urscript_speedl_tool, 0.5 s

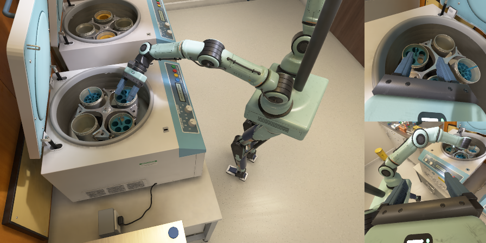R 242 567 1086, -35 50 -79, -92 -1 40, 94. L -262 838 736, -51 53 -68, -80 0 60, 60. Camera 1822, 0 82 58, 100 0 0

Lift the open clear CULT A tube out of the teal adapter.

speedl(in_tool([0.000, 0.000, 0.000, 0.00, 0.00, 0.00]), a=5) # right
rq_move(0) # right
speedl(in_tool([-0.049, -0.017, 0.121, 0.02, 0.00, -0.01]), a=5) # left
rq_move(136) # left
